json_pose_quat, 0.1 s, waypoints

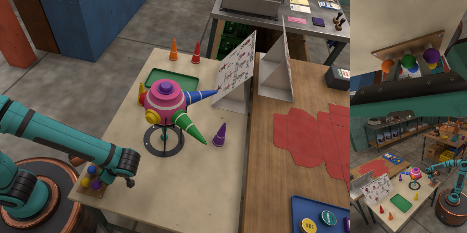R 447 -113 42, -44 38 -82, -64 -76 0, 43. Base. Camera 542 -588 928, 25 59 -77, 94 -33 6
{"arm": {"position": [0.447, -0.113, 0.042], "rotation": [0.106, -0.895, 0.326, 0.284], "gripper": 0.043}, "base": [0.000, 0.000, 0.000]}

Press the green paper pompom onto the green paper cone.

{"arm": {"position": [0.446, -0.111, 0.039], "rotation": [0.107, -0.894, 0.331, 0.283]}, "base": [0.000, 0.000, 0.001]}
